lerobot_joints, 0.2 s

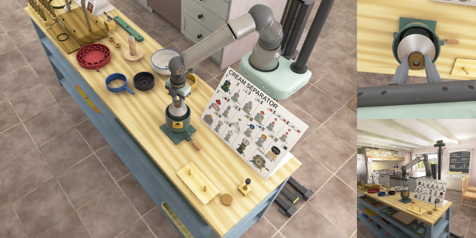R joints -23 41 -38 88 28 60 145, 611 -29 1019, 0 0 -100, -20 98 0, 29. Torso joints 578. Base. Camera 1159 660 2049, -38 -47 -80, -78 62 0
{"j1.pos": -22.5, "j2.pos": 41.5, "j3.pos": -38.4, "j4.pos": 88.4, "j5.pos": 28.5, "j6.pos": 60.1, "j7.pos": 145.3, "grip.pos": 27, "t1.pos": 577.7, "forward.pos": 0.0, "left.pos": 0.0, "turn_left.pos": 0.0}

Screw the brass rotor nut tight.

{"j1.pos": -22.5, "j2.pos": 41.5, "j3.pos": -38.4, "j4.pos": 88.4, "j5.pos": 28.4, "j6.pos": 60.1, "j7.pos": 145.3, "grip.pos": 40, "t1.pos": 577.7, "forward.pos": 0.1, "left.pos": -0.2, "turn_left.pos": 0.0}
